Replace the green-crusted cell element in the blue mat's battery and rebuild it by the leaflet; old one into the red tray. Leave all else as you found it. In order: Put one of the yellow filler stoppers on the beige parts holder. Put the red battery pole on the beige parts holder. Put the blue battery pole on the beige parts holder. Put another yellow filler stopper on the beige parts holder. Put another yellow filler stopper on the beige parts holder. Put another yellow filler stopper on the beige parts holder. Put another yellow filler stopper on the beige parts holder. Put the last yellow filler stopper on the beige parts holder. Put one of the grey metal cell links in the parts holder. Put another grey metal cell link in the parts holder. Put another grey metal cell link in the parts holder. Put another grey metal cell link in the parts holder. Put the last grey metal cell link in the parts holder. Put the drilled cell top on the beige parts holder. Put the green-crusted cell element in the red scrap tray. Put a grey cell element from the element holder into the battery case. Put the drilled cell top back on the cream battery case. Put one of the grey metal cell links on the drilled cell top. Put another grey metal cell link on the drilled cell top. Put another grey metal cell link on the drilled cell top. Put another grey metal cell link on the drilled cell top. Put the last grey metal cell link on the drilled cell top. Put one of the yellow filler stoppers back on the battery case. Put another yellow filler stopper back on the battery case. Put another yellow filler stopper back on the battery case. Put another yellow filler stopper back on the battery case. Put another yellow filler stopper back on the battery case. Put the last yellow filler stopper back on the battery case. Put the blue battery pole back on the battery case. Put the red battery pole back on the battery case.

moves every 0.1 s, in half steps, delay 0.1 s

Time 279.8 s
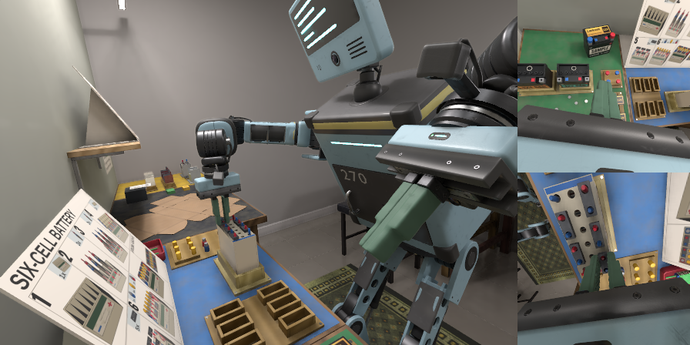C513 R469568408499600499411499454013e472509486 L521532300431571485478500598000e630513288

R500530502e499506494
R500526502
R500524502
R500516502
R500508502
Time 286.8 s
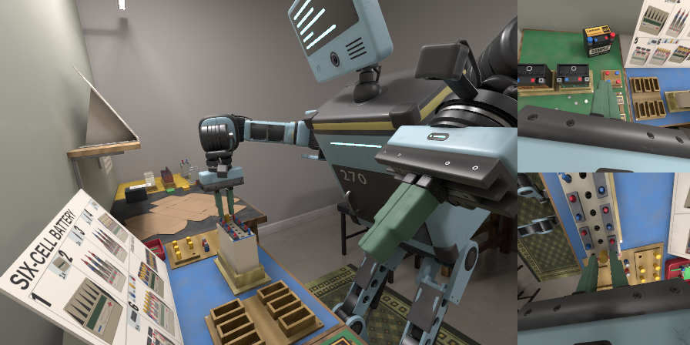C513 R471564414500600500411500454019e473507492 L521532300431571485478500598000e630513288

hold
hold
R500500500500498500481
hold
R500500500500500500500
hold
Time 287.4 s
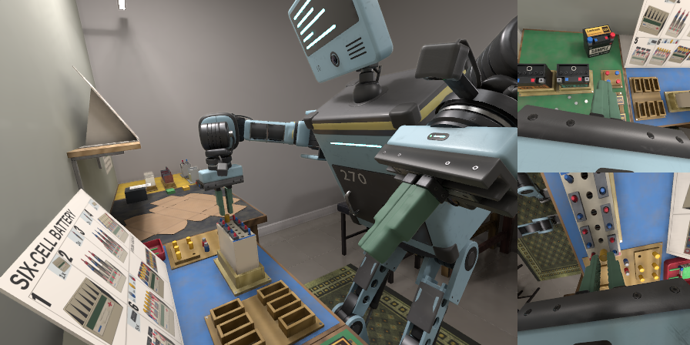C513 R471563414500600500412500453005e473507492 L521532300431571485478500598000e630513288

R500506500
R500514498e500496498
R500520498e500500500
R500526498
R500536500
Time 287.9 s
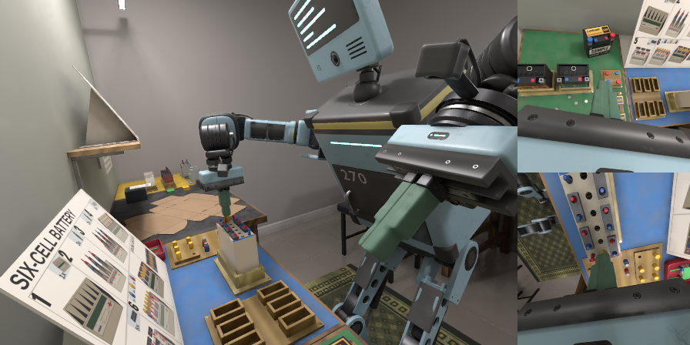C513 R471564414500600500411500454000e473506491 L521532300431571484478500598000e630513288

R500544500
R500548500
hold
R500536500
R500516500
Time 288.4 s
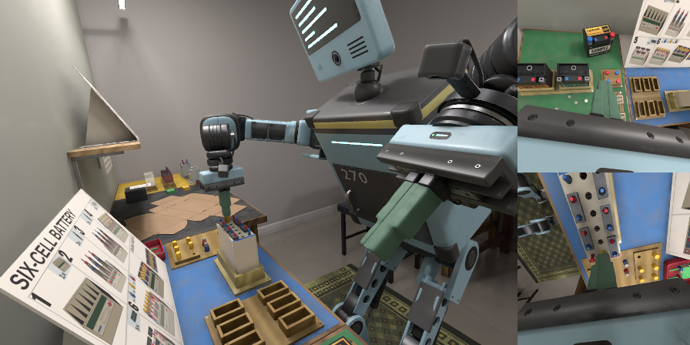C513 R471564414499600500411499454000e473506491 L522532301431571484478500598000e630513288

R500506500
hold
hold
hold
hold
